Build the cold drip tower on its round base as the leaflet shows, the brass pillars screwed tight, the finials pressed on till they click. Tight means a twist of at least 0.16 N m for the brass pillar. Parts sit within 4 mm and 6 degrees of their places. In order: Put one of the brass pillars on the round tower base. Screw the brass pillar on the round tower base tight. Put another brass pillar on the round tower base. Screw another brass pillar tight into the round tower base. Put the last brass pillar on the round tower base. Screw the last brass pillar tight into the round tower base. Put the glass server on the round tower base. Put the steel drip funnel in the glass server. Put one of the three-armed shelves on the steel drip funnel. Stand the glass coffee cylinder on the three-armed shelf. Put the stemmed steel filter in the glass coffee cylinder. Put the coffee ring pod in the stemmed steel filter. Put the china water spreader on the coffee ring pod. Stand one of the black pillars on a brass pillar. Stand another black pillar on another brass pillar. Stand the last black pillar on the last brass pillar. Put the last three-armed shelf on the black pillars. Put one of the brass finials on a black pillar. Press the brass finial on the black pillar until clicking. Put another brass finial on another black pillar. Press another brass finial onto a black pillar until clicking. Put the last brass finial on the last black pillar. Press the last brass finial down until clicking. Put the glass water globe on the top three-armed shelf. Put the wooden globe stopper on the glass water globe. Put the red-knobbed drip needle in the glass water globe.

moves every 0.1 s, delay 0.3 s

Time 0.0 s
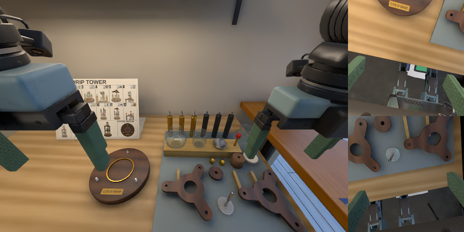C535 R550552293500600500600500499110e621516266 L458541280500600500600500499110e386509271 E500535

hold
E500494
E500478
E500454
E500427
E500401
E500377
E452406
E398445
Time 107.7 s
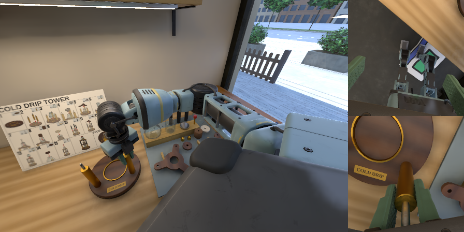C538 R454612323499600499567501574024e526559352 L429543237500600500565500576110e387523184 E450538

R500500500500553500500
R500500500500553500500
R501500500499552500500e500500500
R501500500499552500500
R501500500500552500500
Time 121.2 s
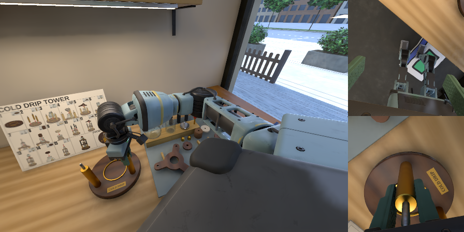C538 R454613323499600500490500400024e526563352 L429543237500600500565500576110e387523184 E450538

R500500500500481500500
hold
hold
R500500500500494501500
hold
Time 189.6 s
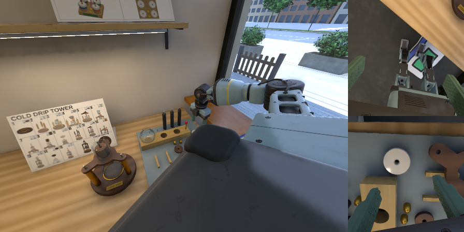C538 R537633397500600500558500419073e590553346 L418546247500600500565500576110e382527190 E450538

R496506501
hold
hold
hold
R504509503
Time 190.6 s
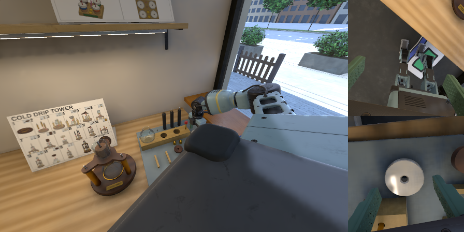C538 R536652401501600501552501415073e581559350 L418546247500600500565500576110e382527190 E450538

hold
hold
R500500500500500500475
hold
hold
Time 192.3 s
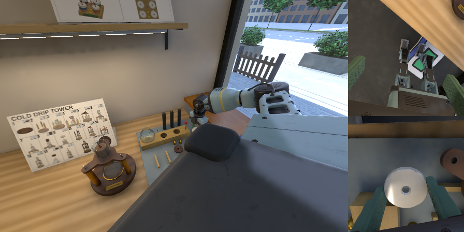C538 R536644397500600501560500420056e586556348 L418546247500600500565500576110e382527190 E450538

R465472469499481499500
R461475471499481500500
R459476473499482500500
R458477475500482500500
R456478477500481500500e470500516
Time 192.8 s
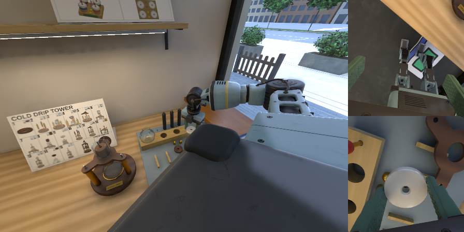C538 R522626379501600501584500446056e590553346 L418546247500600499565500576110e382527190 E450538

R455479478499481500500
R454479479500481500500
R454480479500482500500
R453481480499482501500
R452482481499481501500
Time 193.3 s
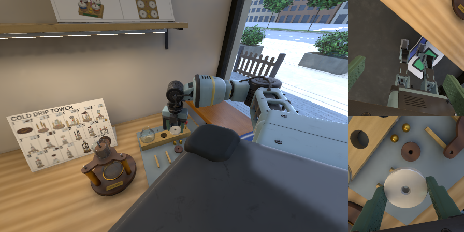C538 R499613365500600500598500479056e575553354 L418546247500600499565500576110e382527190 E450538

R452482481500482500500
R452482481500482500500e450492503
R452482482500481501500
R452483482500481501500
R452486481500482500500
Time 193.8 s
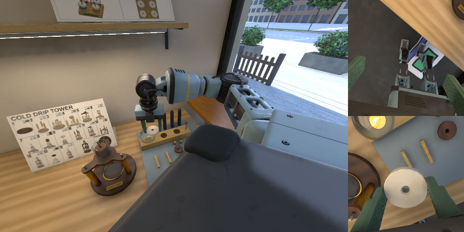C538 R472603354500600500599500514056e549553360 L418546247500600500565500576110e382527190 E450538

R451487481500482500500
R450489481500482501500
R452494480500484501500
R456499481501488501500
R465502486501493501500
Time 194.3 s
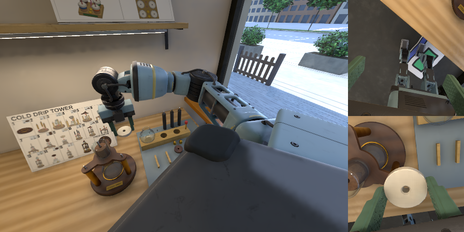C538 R445594344500600499588500548056e521549357 L418546247500600499565500576110e382527190 E450538

R476502492
R489502497
R497501499
hold
hold
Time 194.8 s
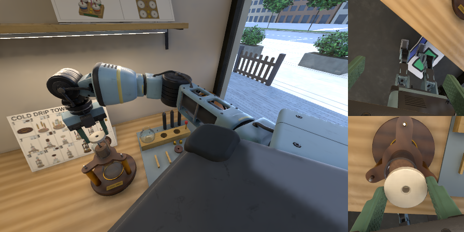C538 R424593335500600500577500564056e500548348 L418546247500600500565500576110e382527190 E450538

hold
R500502501
R500504501
R500504501
R500504500
R500504500
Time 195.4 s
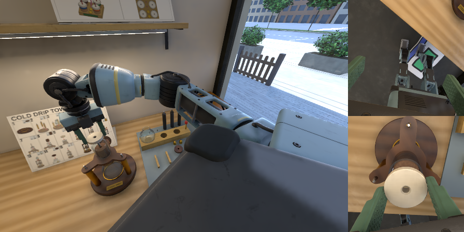C538 R423594335499600500577501564056e499548348 L418546247500600500565500576110e382527190 E450538

R500505500
R500505500
R500505500
R500505500
R500505500
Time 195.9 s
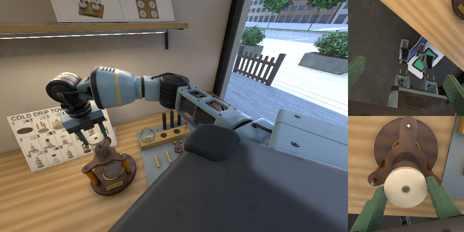C538 R423596335499600500577501564056e499549348 L418546247500600500565500576110e382527190 E450538

R500505500
R500505500
R500505500
R500505500
R500505500
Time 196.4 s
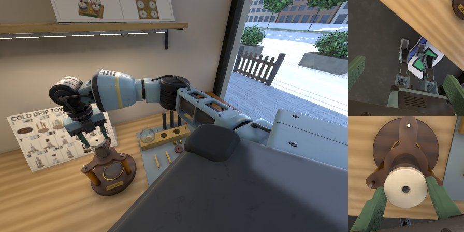C538 R423599335499600500577501564056e499551348 L418546247500600500565500576110e382527190 E450538

R500505500
R500505500
R500503500
R500501500
R500501500
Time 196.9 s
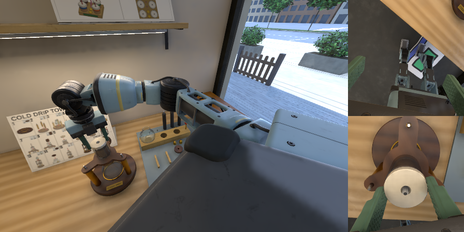C538 R423602335499600500577501564056e500552348 L418546247500600500565500576110e382527190 E450538

hold
hold
R500501500500500500515
hold
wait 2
R500496500
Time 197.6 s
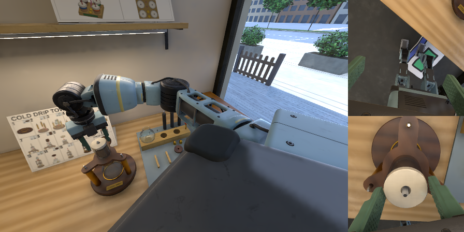C538 R423603335499600500577501564068e500552348 L418546247500600500565500576110e382527190 E450538

R500490500
R502481503
R507472509501501500500
R515470518501503500500
R523474528502504501500
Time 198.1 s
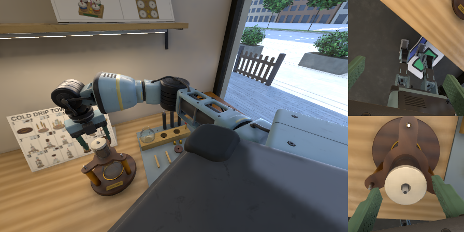C538 R423600335499600500577501564071e500552348 L418546247500600500565500576110e382527190 E450538

R529482535502504501469
R533492540502504501500
R534501542502504501500e538498514
R534508542502504501500
R533512541502504501500
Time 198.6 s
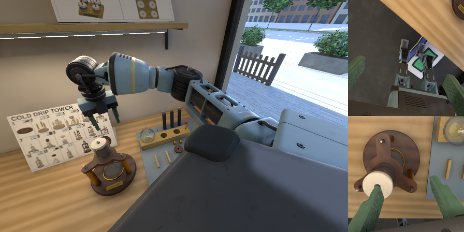C538 R434587349498600503581500559058e510545353 L418546247500600500565500576110e382527190 E450538

R532517540503504501500
R532519540503505501500
R532521539502505501500
R532522539502504502500
R532523539503504502500
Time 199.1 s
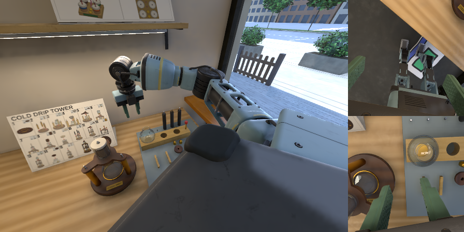C538 R453593372496600508585499552040e530547359 L418546247500600500565500576110e382527190 E450538

R531522539503505501500
R531522538502505501500
R530522538503504501500
R529521537503504501500
R525518531502503501500
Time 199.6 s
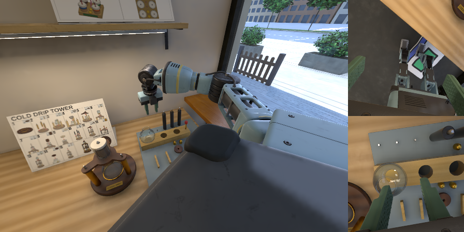C538 R471605394494599513590500545040e545552360 L418546247500600500565500576110e382527190 E450538

R519513523
R511507514
R504503505
hold
hold
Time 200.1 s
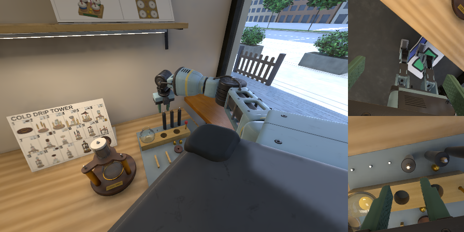C538 R484615410494599516592499540040e552556359 L418546247500600500565500576110e382527190 E450538

R497505509
R495512516
R495522513
R497528508501500500500e489507500
R499531504
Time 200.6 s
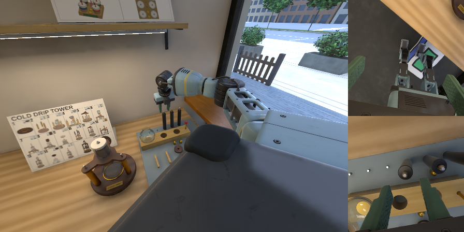C538 R484617414493598516592499540040e551557360 L418546247500600500565500576110e382527190 E450538

R500531501
R501528499
R500521500
R500512500
R500505500
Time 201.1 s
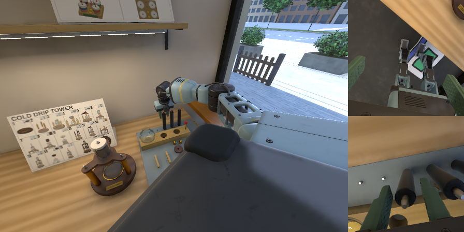C538 R483633417494598517592499540040e545562359 L418546247500600500565500576110e382527190 E450538

hold
hold
R500500500500500500475
hold
hold
hold
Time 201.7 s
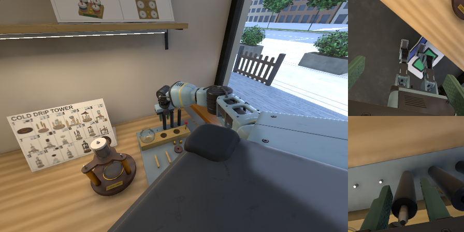C538 R483637417494598517591499540040e544565359 L418546247500600500565500576110e382527190 E450538

hold
hold
R500493500
R500486500
R500478500
R499472499
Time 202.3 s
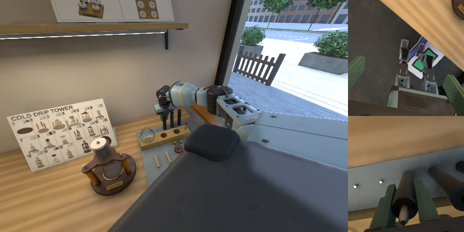C538 R483637417493598517591499540024e544564359 L418546247500600500565500576110e382527190 E450538

R494463495500499500500
R487457490500498500500
R479456483500497500500
R472461477499496500500
R467466472499495500500
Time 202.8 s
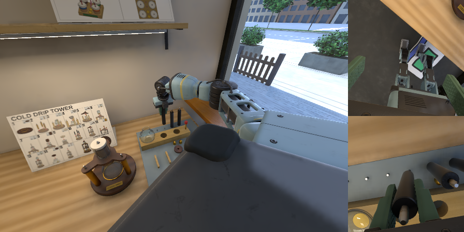C538 R481622415493598517591499541024e546559359 L418546247500600500565500576110e382527190 E450538

R465471469500496500500
R463476466500496500500
R462481464500496500500
R461484463500496500500
R461487463500496500500e471491496
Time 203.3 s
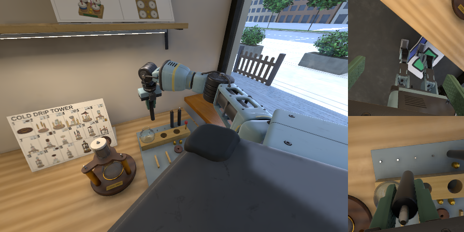C538 R464602401492598516588499548024e540552360 L418546247500600499565500576110e382527190 E450538

R461490462499496500500
R462491461499496500500
R462493460500495500500
R462494461500495500500
R463495462500496500500
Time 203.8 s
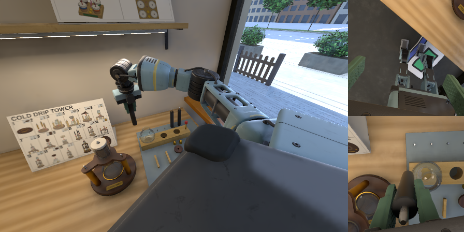C538 R443595380491598515584500554024e525548358 L418546247500600499565500576110e382527190 E450538

R466496464500497501500
R474498471
R483498480
R492499491
hold
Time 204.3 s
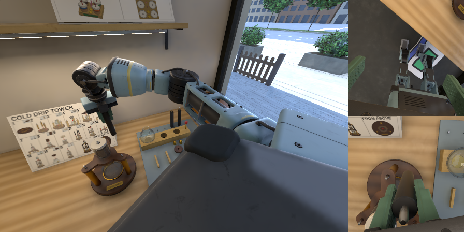C538 R423593359490598514580500561024e507547352 L418546247500600500565500576110e382527190 E450538

hold
hold
hold
R498500499
R496500499
R495500498
